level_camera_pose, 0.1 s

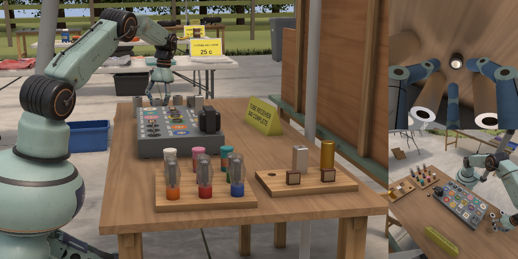R -146 407 1946, -11 99 -8, 99 12 4, 43, tips 0 -30 147, 26 15 147, -25 15 147. Base. Camera 459, 0 26 97, 100 2 0
R464602737489599492599512504043t500500500i500500500m500500500 B500500500

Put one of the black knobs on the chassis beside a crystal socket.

R463603737489599492599512505044t500500499i501500499m499500499
